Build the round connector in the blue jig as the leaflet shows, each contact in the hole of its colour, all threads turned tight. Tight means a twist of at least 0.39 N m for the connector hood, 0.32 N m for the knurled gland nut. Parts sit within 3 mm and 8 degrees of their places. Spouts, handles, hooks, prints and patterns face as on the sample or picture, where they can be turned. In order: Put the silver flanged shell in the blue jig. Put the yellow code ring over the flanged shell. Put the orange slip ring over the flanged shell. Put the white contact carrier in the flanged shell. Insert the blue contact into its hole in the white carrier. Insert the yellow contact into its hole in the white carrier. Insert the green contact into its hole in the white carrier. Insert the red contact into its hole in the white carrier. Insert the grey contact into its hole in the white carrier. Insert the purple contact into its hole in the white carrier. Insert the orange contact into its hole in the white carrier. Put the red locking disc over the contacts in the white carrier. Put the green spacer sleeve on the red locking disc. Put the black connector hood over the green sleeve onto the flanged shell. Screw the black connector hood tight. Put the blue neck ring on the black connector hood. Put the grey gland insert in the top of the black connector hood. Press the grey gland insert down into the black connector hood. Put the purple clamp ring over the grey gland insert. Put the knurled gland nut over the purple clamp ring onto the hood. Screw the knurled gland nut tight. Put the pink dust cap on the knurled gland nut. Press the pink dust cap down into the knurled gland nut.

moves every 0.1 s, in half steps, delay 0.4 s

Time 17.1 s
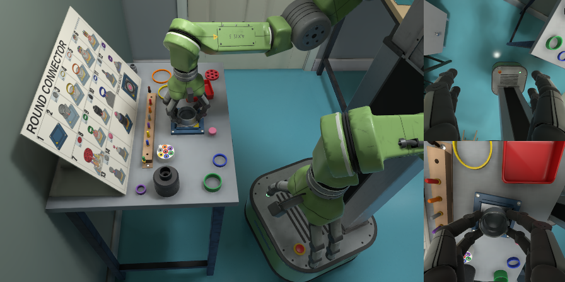C554 R495678406500600500596500527041t519471646i518529647m482529647r482471646e568620430 L551644313500600500460500592126t518574647i518426647m482426647r482574647e619603343

R453496588500592500500r500499500
R449510593500592500500
R454522584500594500500
R464528566502592501500
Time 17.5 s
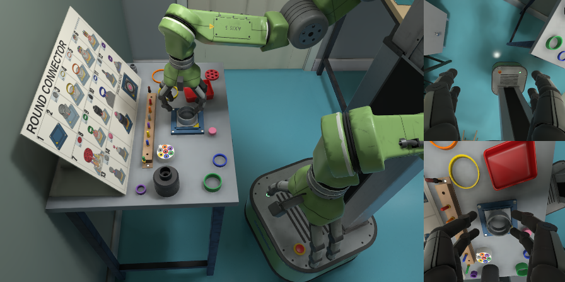C554 R491672412500600500599500486060t518462646i518538647m482538647r482462646e566619430 L552644313500600500460500592126t518574647i518426647m482426647r482574647e619603343

R481530540502578501500
R493528516501560503500
R499516504501534503500
R502506501
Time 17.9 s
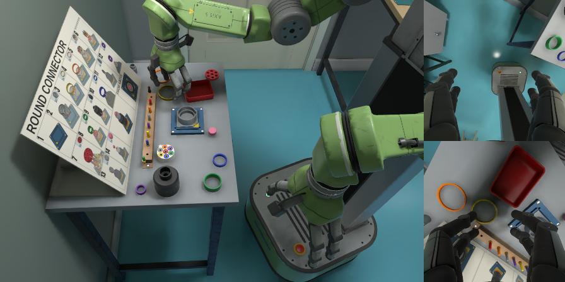C554 R480676430501600499567499425060t518462646i518538647m482538647r482462646e558620434 L551644313500600500460500592126t518574647i518426647m482426647r482574647e619603343

hold
hold
hold
R503508499
